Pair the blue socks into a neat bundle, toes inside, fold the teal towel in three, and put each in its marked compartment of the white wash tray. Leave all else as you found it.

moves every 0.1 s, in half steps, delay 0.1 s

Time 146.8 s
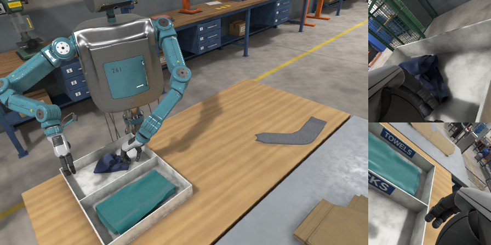C535 R372666427500600500541500409059t515510625i521584626m504584625e299608486 L423692459494600499599506513021t515471624i521435625m504435625e484623517

L487500497t500502500i500498500m500498500
L487500499t500507500i500493500m500493500
L485500499t500502500i500498500m500498500
L485500497t500507500i500494500m500493500
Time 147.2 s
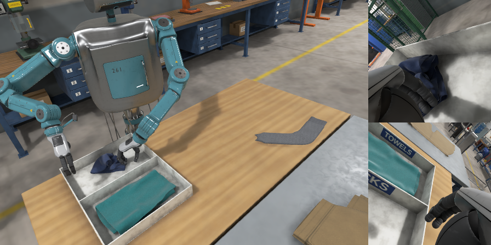C535 R372666427500600500541500409059t515510625i521584626m504584625e299608486 L420692459494600499599506513031t515476624i521430625m504430625e481623517

L487500497i500495500
hold
hold
hold
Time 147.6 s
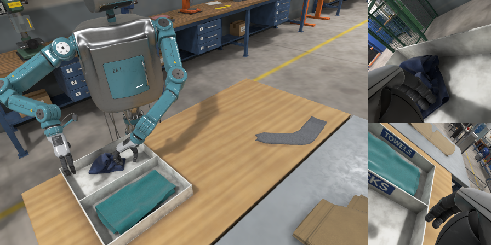C535 R372666427500600500541500409059t515510625i521584626m504584625e299608486 L418692458494600499599506513043t515482624i521424625m504424625e479623516

hold
L498500500
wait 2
L490498502
L478496503
L470496503
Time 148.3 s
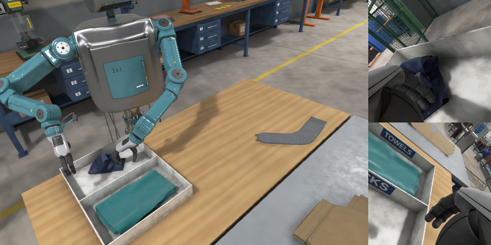C535 R372666427500600500541500409059t515510625i521584626m504584625e299608486 L416692459494600499599506513044t515483624i521424625m504424625e479623516

L470498503
L478498503
hold
hold
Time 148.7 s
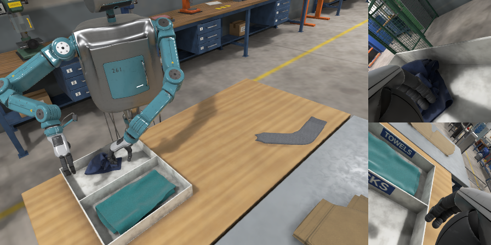C535 R372666427500600500541500409059t515510625i521584626m504584625e299608486 L411692459494600499599506513044t515483624i521424625m504424625e476623515

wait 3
L500502500
L500506500
L500508500
L500508500
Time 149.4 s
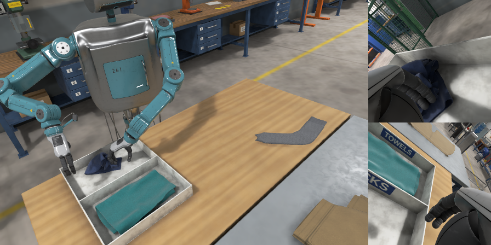C535 R372666427500600500541500409059t515510625i521584626m504584625e299608486 L411692459494600499599506513044t515483624i521424625m504424625e476623515

L498508500
L498510500
L500510500
L500510502
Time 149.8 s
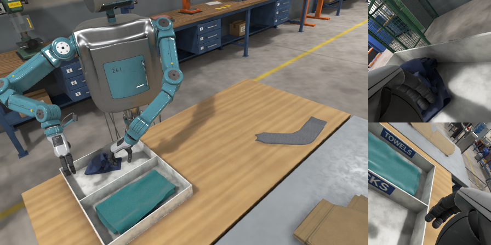C535 R372666427500600500541500409059t515510625i521584626m504584625e299608486 L411693459494600499599506513044t515483624i521424625m504424625e474623516

Lm500499500
L500508502t500498500i500501500m500501500
Lt500496500i500502500
L500506502t501489499i500506499m500503499
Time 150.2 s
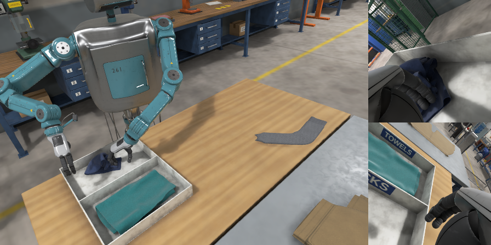C535 R372666427500600500541500409059t515510625i521584626m504584625e299608486 L411693459494600499599506513044t515483624i521424625m504424625e474623515

L498506500t502479496i500512498m500506499
L494506501t503469491i499519495m500510497
L494504499t502472490i499518495m500512497
L496504499t501483494m500510498
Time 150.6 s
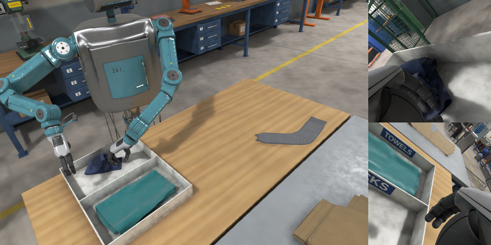C535 R372666427500600500541500409059t515510625i521584626m504584625e299608486 L410694459494600499599506513007t517458619i521440622m504432623e474624515

L496502499t498519507i501489504m500495503
L494504499t498519508i501490504m500494504
L494504499t499507504i500498502m500498502
L494508501t501489497i500508498m500504499
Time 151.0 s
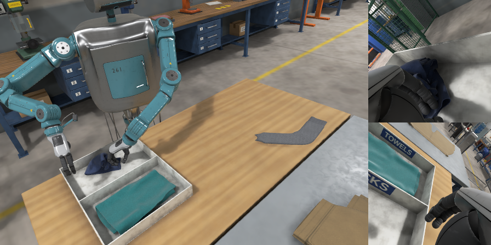C535 R372666427500600500541500409059t515510625i521584626m504584625e299608486 L409694459493600499599507513016t516466623i521436625m504433624e472624515

L496510501t502478492i499515495m500508498
L494508499t502480492i500513495m500508498
L496504499t502485493i500511496m501507499
L498504500t504478488i499517493m501508498
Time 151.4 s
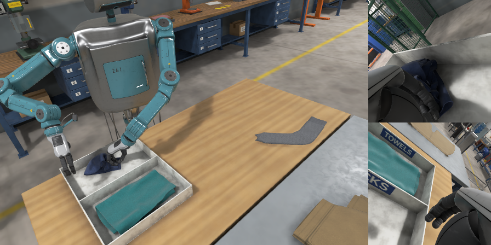C535 R372666427500600500541500409059t515510625i521584626m504584625e299608486 L407694459493600499599507513000t516453619i521445622m504442622e471624515

L496506501i498518492
L496508499t505478487i499519491m500506498
L496508499t505478487i499519491m500506498
L498506500t505479488i495515493m500507498
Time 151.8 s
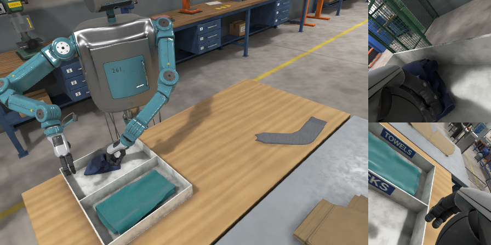C535 R372666427500600500541500409059t515510625i521584626m504584625e299608486 L406695458493600499599507513000t515449618i524449622m505445622e469624515

Li497516493m500507498
Lt506479488i498516492
Lt506478487i498517491m500507497
Lm501508497
Li498517491
Lt507478486
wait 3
L502504501
L508486500t506482489i498514493m500507497
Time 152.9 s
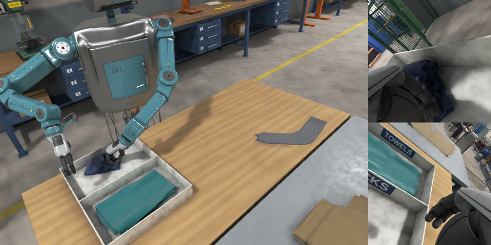C535 R372666427500600500541500409059t515510625i521584626m504584625e299608486 L406694458493600499599507513000t513448619i521451622m504447622e469624515

L515464501t504496498i499504498m500502500
L514450499t502517505i500489502m500491502
L512448497500496498500t502517506i500491503m500495503
L504446491501488496500t502522505i500488502m500490502
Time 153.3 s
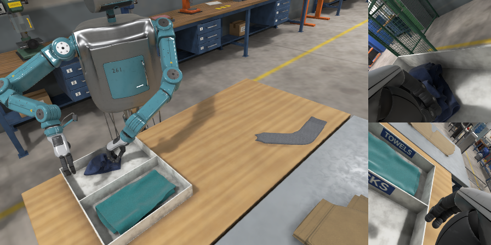C535 R372666427500600500541500409059t515510625i521584626m504584625e299608486 L408688459494600499599506513000t513449619i522447623m504445623e475622514

L499446486502484493500t501511503i499496501m500497501
L494448485502482493500t500510501i499493500m500493500
L493454487501484494500t500511500i500490500m500490500e508462484
L496472493501490496500t500515500i500484500m500485500
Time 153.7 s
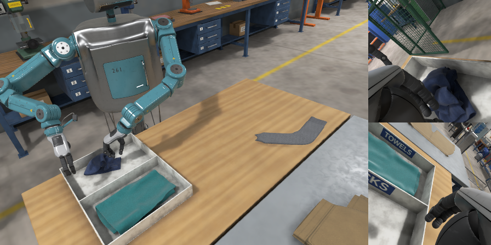C535 R372666427500600500541500409059t515510625i521584626m504584625e299608486 L408677456498600500597502524017t515469625i521437625m504437625e479616512

L499490496t500513500i500487500m500487500
hold
Lm500497500
hold
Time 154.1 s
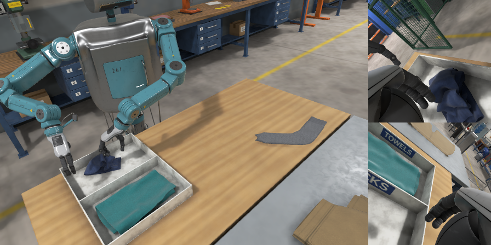C535 R372666427500600500541500409059t515510625i521584626m504584625e299608486 L408673455500600500596500528048t515484625i521421625m504421625e480612510

L498500500500494500500t500502500i500498500m500498500
L499502502500480500500
L499504502500468500500t500503500i500497500m500497500
L499506502500462500500t500503500i500497500
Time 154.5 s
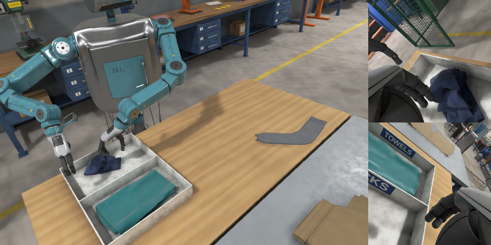C535 R372666427500600500541500409059t515510625i521584626m504584625e299608486 L408674455501600500594499534052t515487625i521420625m504419625e481612510

L497504503498462500500t500504500i500497500m500497500
L497504503498462500500i500497500m500497500e509522512
L499504502500460502500t500504500i500497500m500496500
L499506502500460502500i500497500
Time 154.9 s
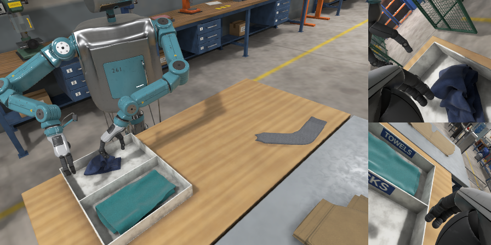C535 R372666427500600500541500409059t515510625i521584626m504584625e299608486 L407674456501600499581500558059t515490625i521416625m504416625e484613512

L496504501500462500500t500504500i500496500m500496500
L497504503500462500500
L497504503500462500500t500504500i500496500m500496500
L497506503500462500500
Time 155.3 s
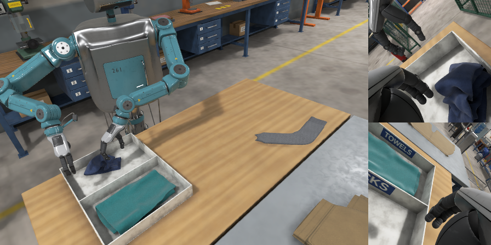C535 R372666427500600500541500409059t515510625i521584626m504584625e299608486 L407675456500600500562500579068t515494625i521412625m504412625e483618514

L497506503500462500500t500504500i500496500m500496500
L497504503500460500500
L496504501500462500500t500504500i500496500m500496500
L497506503500462498500
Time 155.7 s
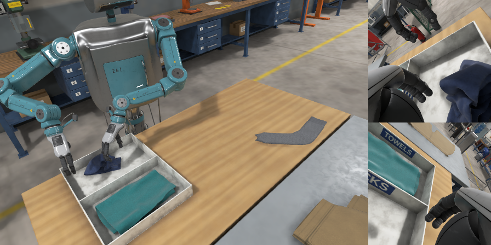C535 R372666427500600500541500409059t515510625i521584626m504584625e299608486 L406676457500600500537500593076t515498625i521408625m504408625e479623516

L497512503500462498500t500504500i500496500m500496500
L492516502498462500500
L492520502500462500500t500504500i500496500m500496500
L492522502500462498500
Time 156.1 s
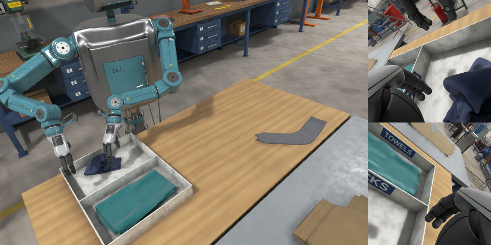C535 R372666427500600500541500409059t515510625i521584626m504584625e299608486 L405678457500600500513500599084t515502625i521404625m504404625e472627518

L492528502500466498500t500503500i500497500m500497500e458510506
L495542503500472500500e463510509
L499550502500482500500
L498552500500492500500
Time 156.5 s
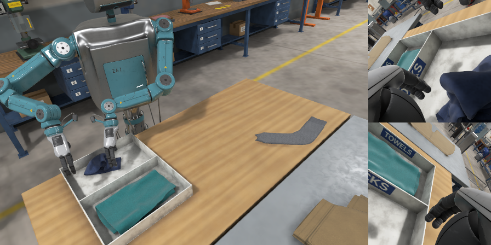C535 R372666427500600500541500409059t515510625i521584626m504584625e299608486 L404685457500600500484500599092t515507625i521399625m504400625e463629519

L498542500
L500522500
hold
hold
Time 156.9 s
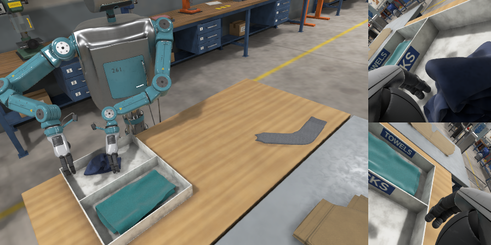C535 R372666427500600500541500409059t515510625i521584626m504584625e299608486 L404693458500600500481500598093t515507625i521399625m504400625e460632522

hold
L500502500
L500506500
L500508500
L500508500
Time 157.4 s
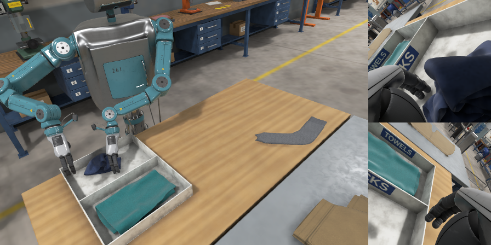C535 R372666427500600500541500409059t515510625i521584626m504584625e299608486 L404694457500600500481500598092t515507625i521399625m504400625e460632522

L500510502m501499500
Li500502500m501502500
Lt501494500i500508500m501508500
Lt501489500i500512500m501513501
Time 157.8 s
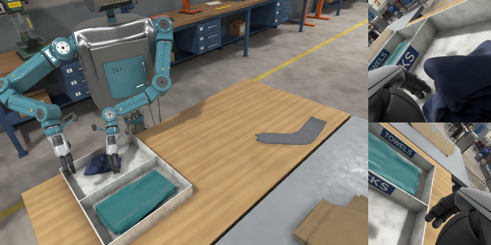C535 R372666428500600500541500409059t515510625i521584626m504584625e299608486 L404694457500600499481501598092t515507625i521401626m504400625e459632522

Li500511500m500513501
Lt500488500i500511500m500513501
Lt500488500i500512500m500512500
L502508501t500488500i500504500m500512500
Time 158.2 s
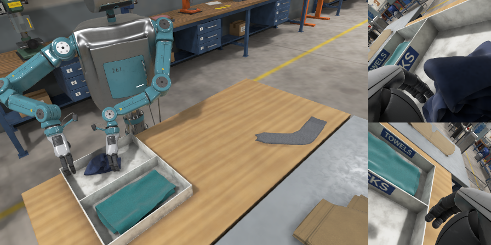C535 R372666428500600500541500409059t515510625i521584626m504584625e299608486 L403694457500600499481501598069t515497624i521415626m504411625e459632522

Lt500488500i500505500m500505500
L502508501t500495500m500505500
Lt500496500m500503500
Lt500496500
Lt500495500
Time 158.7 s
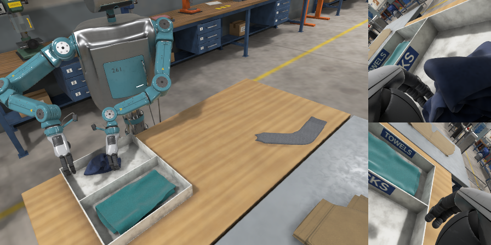C535 R372666427500600500541500409059t515510625i521584626m504584625e299608486 L403694457500600499481501598054t515489624i521419626m504422625e459632522

hold
Lt501488499i500508499m500504499
Lt502474495i499517497m500509498
L502506501t503466492i499522495m500512497
Li499518496m500511498
L500504500t503475490i500519494m500514497
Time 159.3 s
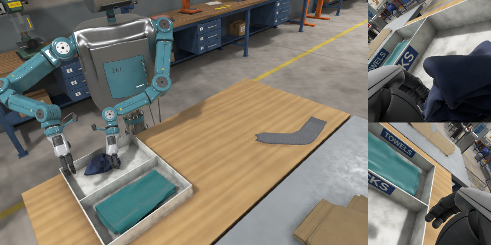C535 R372666427500600500541500409059t515510625i521584626m504584625e299608486 L403694457500600500481500598019t516466621i520435623m504430623e459632522

L500504500t502481492i500516495m501512498
L500506502t502480491i500517494m501510498
Lt502478490i499519493m500509498
L500508500t502477488i499520492m500510497
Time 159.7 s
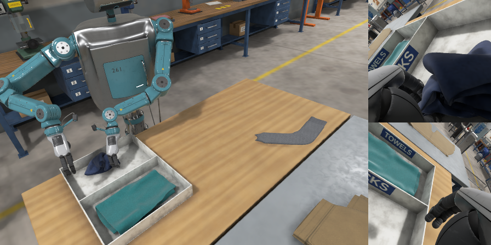C535 R372666428500600500541500409059t515510625i521584626m504584625e299608486 L404695457500600499481500598002t518458619i521440622m504441622e459632522

Lt502476488i498522492m500511497
Lt502475487i498522491m501511496
Lt501473486i494521491m501512495
Lt502471485i494522490
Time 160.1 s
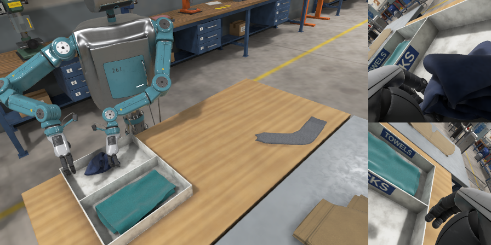C535 R372666428500600500541500409059t515510625i521584626m504584625e299608486 L403694457500600499481501598001t519459621i525443624m504443624e459632522

L505510503t503472485m500511495
Lt503471485i497523490m500512495
L500504502
L506480501t502470484i496523489m500512494
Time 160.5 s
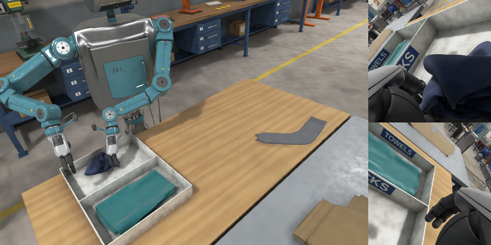C535 R372666428500600500541500409059t515510625i521584626m504584625e299608486 L404694457500600499481501598001t518459621i524443624m505445624e459632522

L514452499502498500500t502469483i496524488m500513493
L515430494502496500500i497525488
L513426493502494500500
L506426490502492500500e510466473
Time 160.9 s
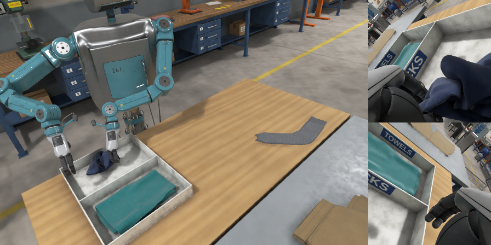C535 R372666427500600500541500409059t515510625i521584626m504584625e299608486 L406686457500600500479500598001t517459622i521443625m506445625e463630520

L503428487500490500500t503468483e506454466
L503430487500488498500e502450465
L502442491501490498500m499513494e501452469
L501466496502494500500i499526487e500470482
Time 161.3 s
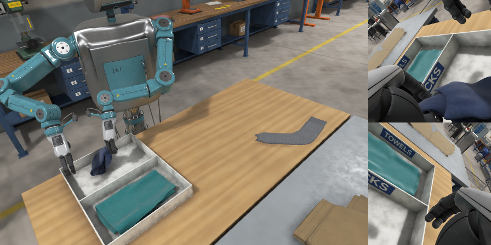C535 R372666427500600500541500409059t515510625i521584626m504584625e299608486 L407670454500600500472500596001t517460622i521443625m506445625e465622514

L500488498m498514493
Lt503467482
Li499526487
Lm503513493
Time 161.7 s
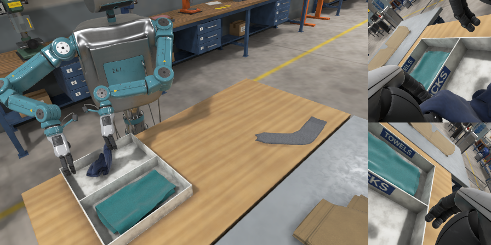C535 R372666427500600500541500409059t515510625i521584626m504584625e299608486 L407666454500600501470499595000t516460622i520443625m502446625e465618512

Lt504467482i499527487m504512494
hold
Lt503466481
Li498527486m500513493
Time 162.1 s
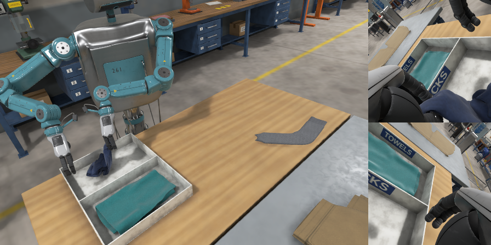C535 R372666427500600500541500409059t515510625i521584626m504584625e299608486 L407666454500600501470499595000t518459623i521443625m505447625e465618512

hold
Li498528486
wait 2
Lt503465481
hold
Lm503511494
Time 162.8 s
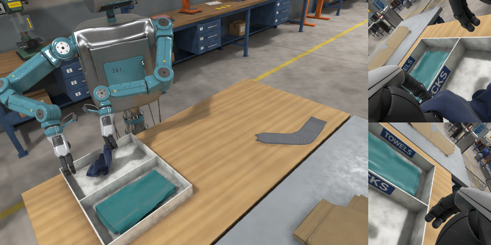C535 R372666427500600500541500409059t515510625i521584626m504584625e299608486 L407666454500600501470499595000t517459623i521443626m502450624e465618512

Lt503465480i498529485
Lm502512494
hold
hold
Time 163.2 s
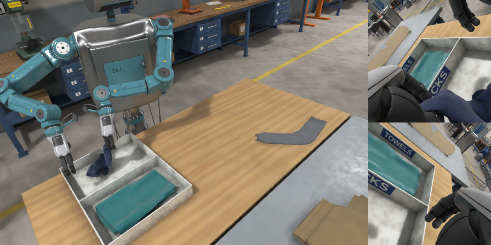C535 R372666427500600500541500409059t515510625i521584626m504584625e299608486 L407666454500600501470499595000t519460623i521443626m507449625e465618512

hold
Lt501464479
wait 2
R494498499500488500500
R485494497500472500500
R480492495500462500500
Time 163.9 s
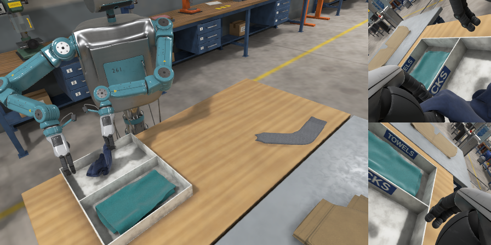C535 R371666427500600500546500411059t515510625i521584626m504584625e298607486 L407666454500600501470499595000t520460623i521443626m507449625e465618512

R480492495500460500500
R480494495500462500500
R480492495500462500500
R478492495500462500500
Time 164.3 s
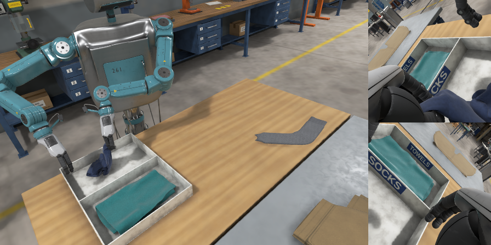C535 R367664426500600500569500428059t515510625i521584626m504584625e295600487 L407666454500600501470499595000t520460623i521443626m507449625e465618512

R478492495500462500500
R481494496500460500500
R481494496500460500500
R480492495500462500500
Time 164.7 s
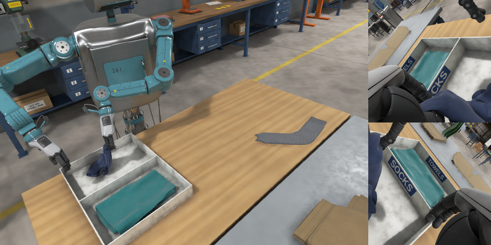C535 R363663425500600500587500450059t515510625i521584626m504584625e294597487 L407666454500600501470499595000t520460623i521443626m507449625e465618512

R480492495500462500500
R481492496500460500500
R481494496500460500500
R480494495500462500500
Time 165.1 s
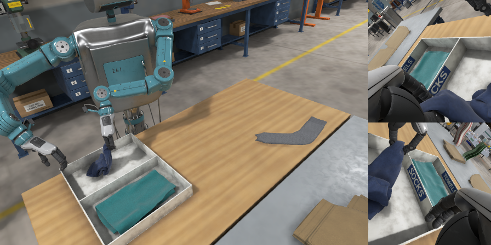C535 R358661424500600500597500477059t515510625i521584626m504584625e295599486 L407666454500600501470499595000t520460623i521443626m507449625e465618512

R482494494500462502500
R487494497500474502500
hold
R498500500500498500500
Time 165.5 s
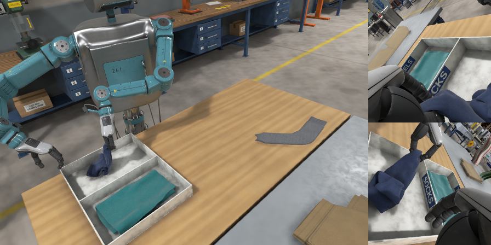C535 R355660424500600500600500498059t515510625i521584626m504584625e299602483 L407666454500600501470499595000t520460623i521443626m507449625e465618512

hold
hold
L517502502498502500500
L534506506498504500500
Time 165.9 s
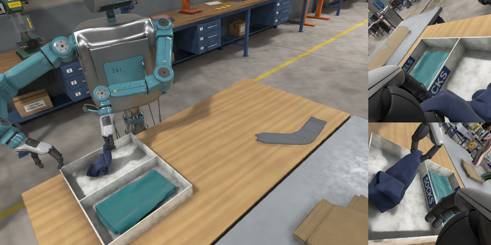C535 R355660424500600500600500499059t515510625i521584626m504584625e299602483 L407666454500600501470499595000t520460623i521443626m507449625e465618512

L545508508500504500500
L543508506500504500500
R500500500 L543508506500506500500
L543506506
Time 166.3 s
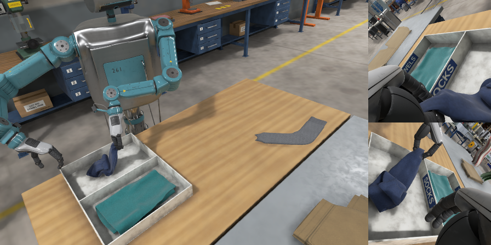C535 R355660424500600500600500499059t515510625i521584626m504584625e299602483 L416668455500600500473500596000t520460623i521444626m507450625e474620513

L543506508500504500500e546498510
L541506509
L541504509500502500500
L541504509
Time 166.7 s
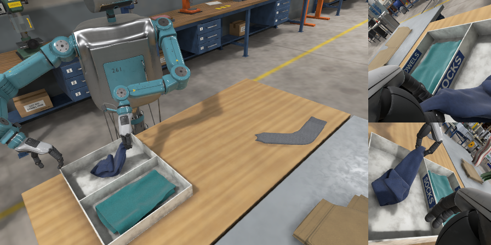C535 R355659424500600500600500499059t515510625i521584626m504584625e299602483 L424669457500600500476500597000t520460623i521444626m507450625e483621516

L543506508500502500500
L543506508
L541504509500502500500
L541504509
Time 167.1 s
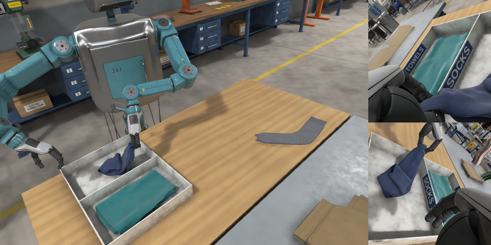C535 R355660424500600500600500499059t515510625i521584626m504584625e299602483 L434670459500600499477501597000t520460623i521444626m507450625e492621519

L541506509500502500500e537494516
L537506508
L522502505
hold
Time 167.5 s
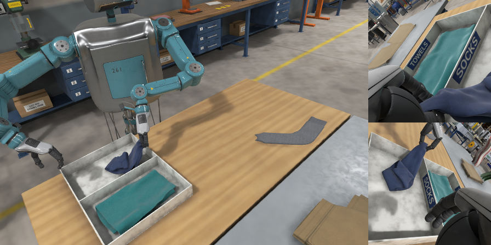C535 R355660424500600500600500499059t515510625i521584626m504584625e299602483 L442671460500600499478501598000t520460623i521444626m507450625e499621523

L500500500
hold
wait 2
L478492495501502496500
L456484490504504491500
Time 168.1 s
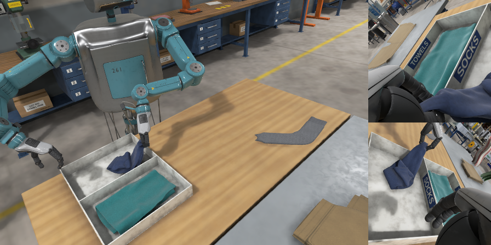C535 R355660424500600500600500499059t515510625i521584626m504584625e299602483 L442671460500600499478501598000t520460623i521444626m507450625e500621523

L443482487503506487500
L441486487503506487500
L441492487504506485500
L439498488504506485500e428482466
